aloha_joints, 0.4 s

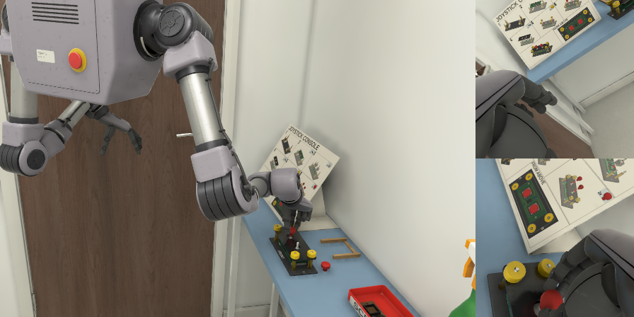R joints -24 27 104 12 -42 21, 356 -420 877, 2 -1 -100, 99 -13 2, 19, tips 14 28 124, 22 61 125, 5 63 125, -12 42 56, -28 39 51. L joints -17 -2 139 25 -94 -39, 320 189 1018, 0 0 -100, -70 72 0, 96, tips 15 12 123, 26 -105 124, 5 -106 125, -16 -106 122, -40 -102 103. Torso joints 615. Base. Camera -721 -684 1484, 87 37 -34, 41 -91 6
[-0.303, -0.028, 2.429, 0.431, -1.644, -0.674, 1.00, 0.015, 0.012, 0.123, 0.026, -0.105, 0.124, 0.005, -0.106, 0.125, -0.016, -0.106, 0.122, -0.040, -0.102, 0.103, -0.426, 0.475, 1.815, 0.207, -0.730, 0.369, 0.19, 0.014, 0.028, 0.124, 0.022, 0.061, 0.125, 0.005, 0.063, 0.125, -0.012, 0.042, 0.056, -0.028, 0.039, 0.051, 0.615, 0.000, 0.000, 0.000]

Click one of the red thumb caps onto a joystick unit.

[-0.303, -0.024, 2.432, 0.434, -1.645, -0.671, 1.00, 0.015, 0.012, 0.123, 0.026, -0.105, 0.124, 0.005, -0.106, 0.125, -0.016, -0.106, 0.122, -0.040, -0.102, 0.103, -0.421, 0.459, 1.789, 0.204, -0.712, 0.355, 0.04, 0.018, 0.055, 0.115, 0.021, 0.048, 0.120, 0.005, 0.051, 0.121, -0.012, 0.043, 0.056, -0.028, 0.040, 0.051, 0.614, 0.000, 0.000, 0.000]
